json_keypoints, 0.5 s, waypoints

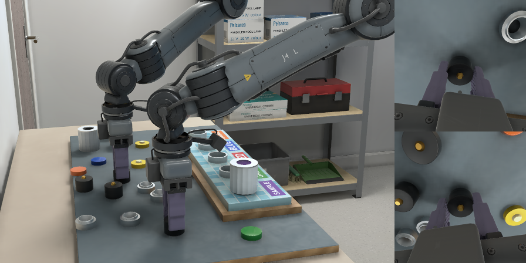R 365 -47 43, 0 0 -100, 0 -100 0, 37. L 299 225 44, 0 0 -100, 0 -100 0, 37. Base. Camera 467 1106 474, -23 -93 -29, -97 24 -1
{"right": {"points": [365.2, -47.1, 163.3, 365.1, -18.8, 43.3, 365.1, -75.7, 43.3]}, "left": {"points": [299.2, 224.8, 163.5, 299.1, 196.6, 43.5, 299.1, 253.4, 43.5]}, "base": [0.0, 0.0, 0.000]}

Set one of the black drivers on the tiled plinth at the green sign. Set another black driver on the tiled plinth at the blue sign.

{"right": {"points": [346.7, -54.1, 176.3, 346.8, -29.7, 56.3, 346.8, -78.7, 56.3]}, "left": {"points": [287.4, 211.3, 183.5, 287.4, 186.8, 63.5, 287.5, 235.8, 63.5]}, "base": [0.0, -0.1, 0.000]}
